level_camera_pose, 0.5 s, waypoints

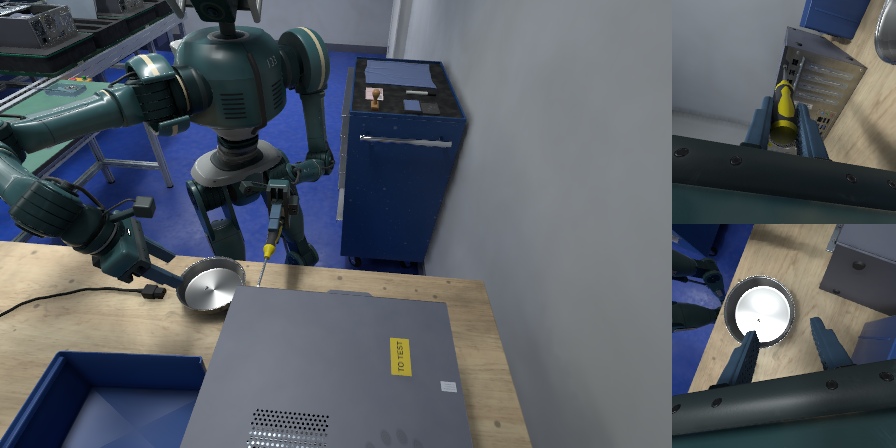R -279 493 408, 44 86 25, 50 0 -86, 57. L -114 526 540, 0 -1 -100, -2 100 -1, 24. Camera 1576, 2 68 74, 100 -4 0
R430623352544586525550500414057 L472632385500499400498600499024

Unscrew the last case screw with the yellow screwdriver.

L472631387501502400454589501000
